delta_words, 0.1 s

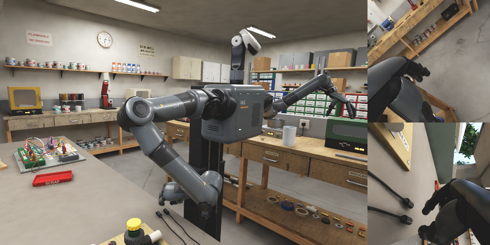R -55 450 768, -27 71 65, -96 -22 -17, 9, tips 17 29 123, 25 65 125, 6 44 75, -13 40 67. L 894 145 1196, 0 100 0, -68 0 73, 96, tips 17 13 122, 29 -106 123, 6 -107 125, -18 -107 121. Base. Camera 503, 0 17 99, 100 -2 0

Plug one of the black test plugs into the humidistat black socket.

R left 1 down 3 open 1t500500500i500501500m500500500r500500500 L right 0 B500500500
